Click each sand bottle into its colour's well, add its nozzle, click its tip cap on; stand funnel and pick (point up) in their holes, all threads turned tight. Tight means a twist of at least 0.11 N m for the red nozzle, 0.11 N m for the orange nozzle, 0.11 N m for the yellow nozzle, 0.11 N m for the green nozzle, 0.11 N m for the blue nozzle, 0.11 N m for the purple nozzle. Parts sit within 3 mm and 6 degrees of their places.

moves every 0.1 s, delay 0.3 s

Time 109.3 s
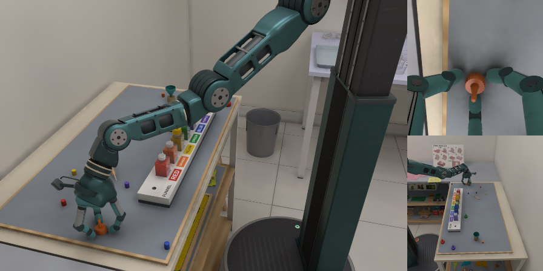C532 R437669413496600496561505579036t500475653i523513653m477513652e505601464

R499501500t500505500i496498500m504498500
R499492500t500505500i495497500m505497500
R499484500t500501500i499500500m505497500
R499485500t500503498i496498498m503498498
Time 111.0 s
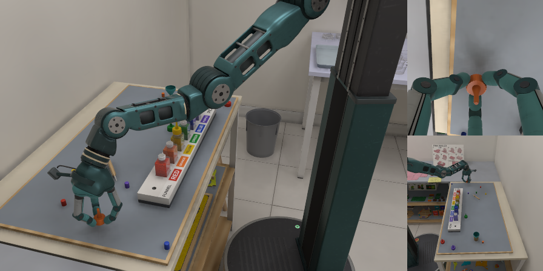C532 R437657413496600496560505579022t500483652i517510652m482511652e506596464

R501479500e500478500
R500477500e500477500
R500477500e500477500
R500477500e500477500
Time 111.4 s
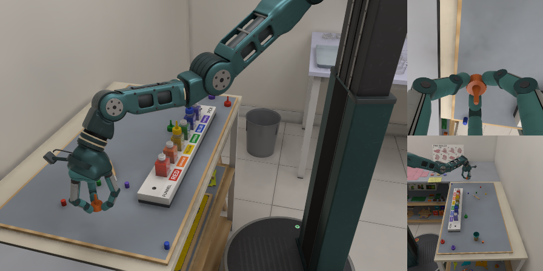C532 R437648414496600496561505579022t500483652i517510652m482511652e506587465

R500478500e500477500
R500478500e500477500
R500478500e500477500
R500478500e500477500
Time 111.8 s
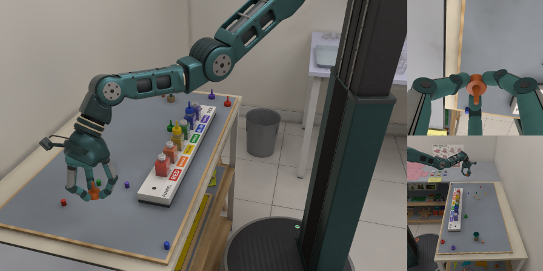C532 R437638413496600496561505579022t500483652i517510652m482511652e506577464

R500478500e500477500
R500478500e500477500
R500478500e500477500
R500482500e500477500
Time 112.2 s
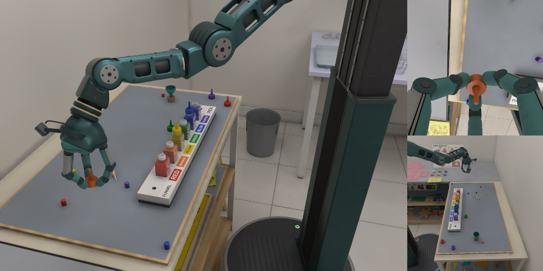C532 R437629413496600496561505579022t500483652i517510652m482511652e506568464

R500489500e500483500
hold
R500499500
R500499500
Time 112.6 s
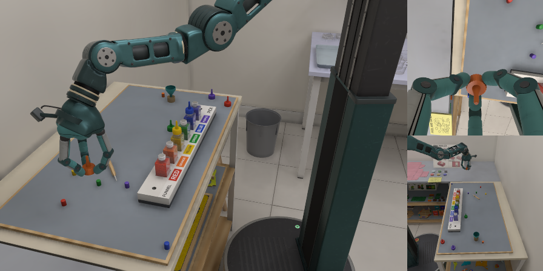C532 R437621413496600496561505579022t500483652i517510652m482511652e506559464

hold
hold
R502503509501498499500
R504508520503496498500
